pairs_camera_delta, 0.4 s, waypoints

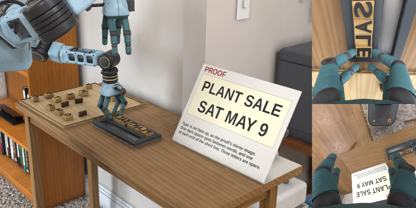R -111 -164 1362, 0 94 34, -30 -32 90, 112, tips 19 -66 131, 19 66 131, -19 66 131, -19 -66 131. L -172 36 1946, 3 92 38, -78 26 -57, 31, tips 19 23 131, 19 -24 131, -19 -18 130, -19 17 130. Base. Camera 736, 0 -94 -34

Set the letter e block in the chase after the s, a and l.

R: position x=+0 y=+0 z=+0 thumb thumb_x=+0 thumb_y=+0 thumb_z=+0 index index_x=+0 index_y=+0 index_z=+0 middle middle_x=+0 middle_y=+0 middle_z=+0 ring ring_x=+0 ring_y=+0 ring_z=+0 | L: position x=+2 y=+2 z=+2 rotation rx=-0.9 ry=-0.7 rz=+2.8 grip=-15 thumb thumb_x=+0 thumb_y=-2 thumb_z=+0 index index_x=+0 index_y=+6 index_z=-1 middle middle_x=+0 middle_y=-2 middle_z=+0 ring ring_x=+0 ring_y=+2 ring_z=+0
